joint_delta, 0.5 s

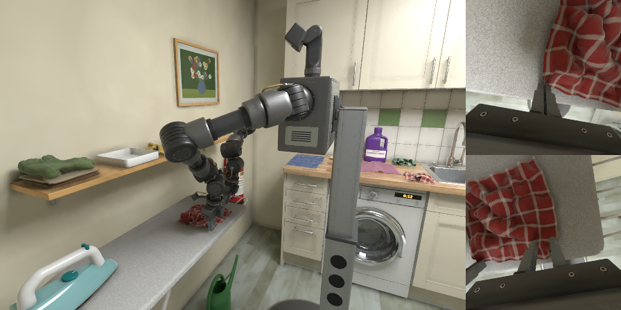R joints 72 -15 -116 82 -68 -30 8, 421 80 939, 28 3 -96, 2 -100 -2, 25. L joints 71 40 -124 113 -41 -37 -28, 388 259 903, 17 -7 -98, 0 -100 7, 2. Torso joints 947. Base. Camera -136 1072 1451, 44 -87 -23, -89 -45 -1

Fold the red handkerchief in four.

R502478503331556518352489 L499500500499502500498498 B500500500
